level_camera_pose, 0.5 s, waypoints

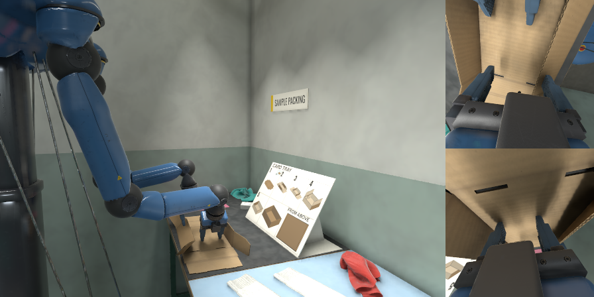R -49 442 1008, -14 86 49, -96 0 -27, 60. L -117 407 1095, 16 99 5, -95 16 -27, 94. Base. Camera 462, 0 10 100, 100 1 0
R488610502486586549404500473060 L471602524516599505405516473094 B500500500

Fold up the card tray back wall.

R488612502486586548404500472060 L464598522516599505405517473094
